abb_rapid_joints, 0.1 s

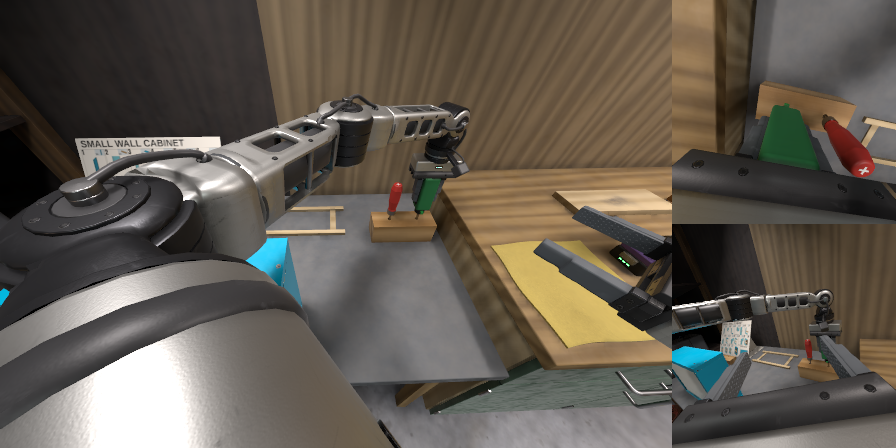R joints 51 42 -55 110 -52 30 -61, 436 22 343, 13 99 0, 99 -13 1, 96. L joints 86 24 -95 35 -87 83 -119, 614 293 156, 0 0 -100, -77 63 0, 42. Torso joints 465. Base. Head 50 44. Camera 93 63 542, 46 55 -70, 77 -64 0
T_ROB_R: MoveAbsJ [50.7,41.5,-55.4,109.8,-51.6,30.0,-60.9], vmax, fine, tool0;
T_ROB_R: g_MoveTo 96.4;
T_ROB_L: MoveAbsJ [85.9,24.4,-94.8,35.2,-86.8,83.0,-118.7], vmax, fine, tool0;
T_ROB_L: g_MoveTo 41.8;
Set_torso [465.2];
Set_base [0.0,0.0,0.0];
Set_head [49.9,44.1];

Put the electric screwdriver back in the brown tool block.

T_ROB_L: MoveAbsJ [85.9,24.4,-94.7,35.1,-86.8,83.1,-118.7], vmax, fine, tool0;
T_ROB_L: g_MoveTo 67.8;
